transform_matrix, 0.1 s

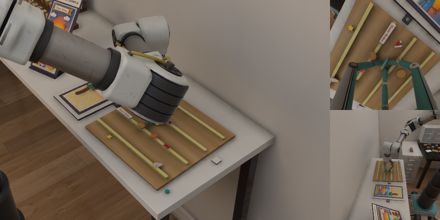R 504 -68 23, 0 0 -100, 98 19 0, 22, tips 0 -18 199, 15 9 200, -15 9 200. Base. Camera -70 -912 925, 45 62 -65, 81 -59 0
matrix: -0.193 0.981 -0.003 0.504 0.981 0.193 -0.001 -0.068 0.000 -0.003 -1.000 0.023; gripper: 0.022; thumb: 0.000 -0.018 0.199; index: 0.015 0.009 0.200; middle: -0.015 0.009 0.200
base: 0.000 0.000 0.000

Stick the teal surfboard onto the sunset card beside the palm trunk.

matrix: -0.193 0.981 -0.002 0.504 0.981 0.193 -0.001 -0.068 0.000 -0.002 -1.000 0.022; thumb: 0.000 -0.017 0.199; index: 0.014 0.008 0.200; middle: -0.014 0.008 0.200
